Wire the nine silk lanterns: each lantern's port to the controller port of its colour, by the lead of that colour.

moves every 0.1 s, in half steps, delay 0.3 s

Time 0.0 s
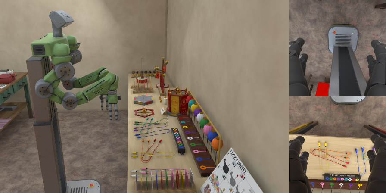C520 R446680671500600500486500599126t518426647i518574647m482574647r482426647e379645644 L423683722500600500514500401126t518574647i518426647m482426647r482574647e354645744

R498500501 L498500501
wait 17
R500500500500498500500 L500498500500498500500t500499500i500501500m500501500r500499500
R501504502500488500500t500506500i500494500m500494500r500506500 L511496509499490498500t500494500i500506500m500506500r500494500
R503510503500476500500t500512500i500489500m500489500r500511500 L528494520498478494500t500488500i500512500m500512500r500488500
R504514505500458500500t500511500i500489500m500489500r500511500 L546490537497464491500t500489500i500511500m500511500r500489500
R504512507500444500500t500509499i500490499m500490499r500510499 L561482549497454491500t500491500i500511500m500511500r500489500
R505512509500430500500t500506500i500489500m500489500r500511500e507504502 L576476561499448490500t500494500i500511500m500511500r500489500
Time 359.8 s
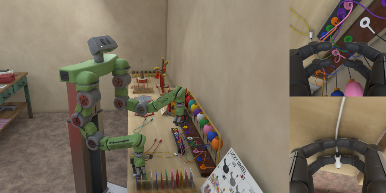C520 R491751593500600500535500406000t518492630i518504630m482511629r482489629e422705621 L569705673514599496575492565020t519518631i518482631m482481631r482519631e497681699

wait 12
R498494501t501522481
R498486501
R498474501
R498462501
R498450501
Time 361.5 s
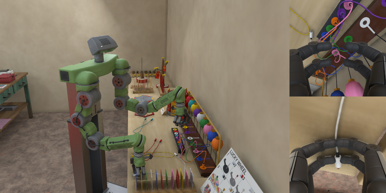C520 R491751593500600500535500406000t518493630i518503630m482511628r482489629e422705621 L569705673514599496575492565020t519518631i518482631m482481631r482519631e497681699

R498448501
R500464500
hold
hold
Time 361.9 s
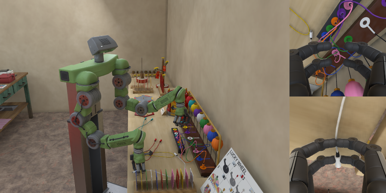C520 R491743593500600500535500406000t519493630i518503630m482511628r482489629e423702621 L569705673514599496575492565020t519518631i518482631m482481631r482519631e497681699

hold
hold
hold
hold
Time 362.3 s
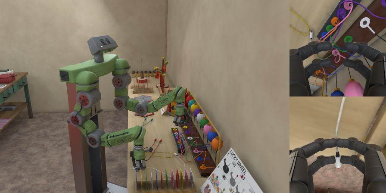C520 R491739593500600500535500406000t519493630i518503630m482511628r482489629e424699620 L569705673514599496575492565020t519518631i518482631m482481631r482519631e497681699

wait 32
R498494501
R499472503492496501500
R498446507484488501500
R498424513469478502500
R498412520455468505500
R498406524444458502500
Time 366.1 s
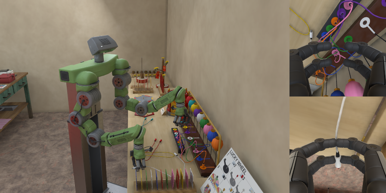C520 R491736593500600498536498407000t519493630i518503630m482511628r482489629e424698621 L569705673514599496575492565020t519518631i518482631m482481631r482519631e497681699

R497402528438450498500
R495396534432452492500
R496390537428460487500e461496490
R495380542425472477500
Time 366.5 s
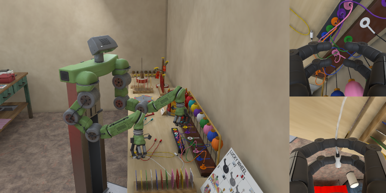C520 R491718595502595467556472422000t519493630i518503630m482511628r482489629e420690623 L569705673514599496575492565020t519518631i518482631m482481631r482519631e497681699

R497370546426484470500
R500362549432506468500
R502362548440524468500
R502390542456532475500
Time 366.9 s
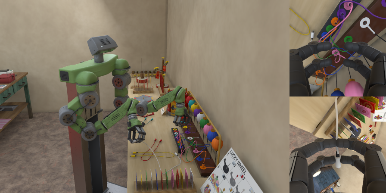C520 R491693602527564428568435466000t519493630i518503630m482511628r482489629e411688621 L568705673514599496575492565020t519518631i518482631m482481631r482519631e497681699

R501424527472532486500
R502440518482530491500
R500442517484528491500
R499430522482530491500
